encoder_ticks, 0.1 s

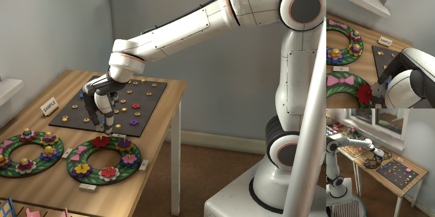R joints -37 -1 118 -48 44 49, 526 271 67, 0 0 -100, 100 0 0, 20, tips 22 37 177, 21 96 178, 9 62 98, -14 58 88, -30 57 79. Torso joints 271. Base. Camera -297 754 683, 64 -57 -52, -67 -74 -2
1628,2031,3390,1506,2550,2610,20,22,37,177,21,96,178,9,62,98,-14,58,88,-30,57,79,271,0,0,2048

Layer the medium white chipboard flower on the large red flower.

1624,2030,3391,1505,2552,2614,5,22,41,176,22,92,178,9,62,99,-15,58,88,-29,57,79,271,0,0,2048
